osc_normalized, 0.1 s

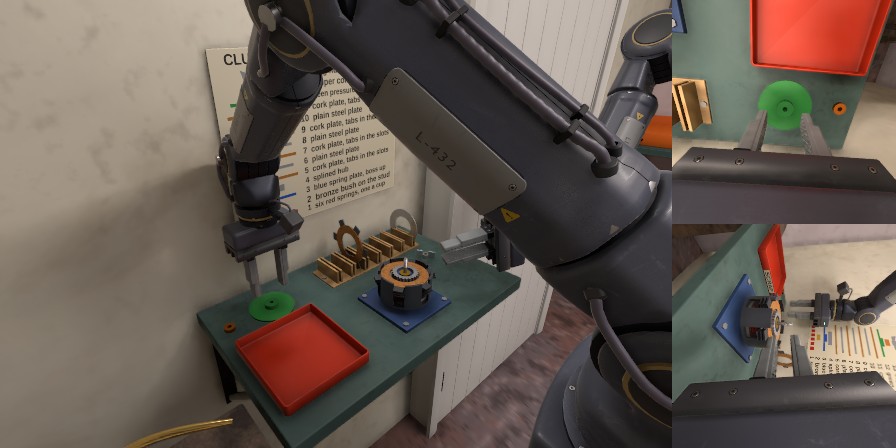R 395 75 91, 37 90 -22, 2 23 97, 16. L 536 349 50, 0 0 -100, -15 99 0, 41. Base. Camera 19 495 408, 79 -43 -43, -49 -87 -4

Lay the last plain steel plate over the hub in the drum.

[0.021, -0.015, 0.051, -0.111, -0.014, 0.014, 0.71, 0.000, 0.000, 0.000, 0.000, 0.000, 0.000, 0.26, 0.000, 0.000, 0.000]
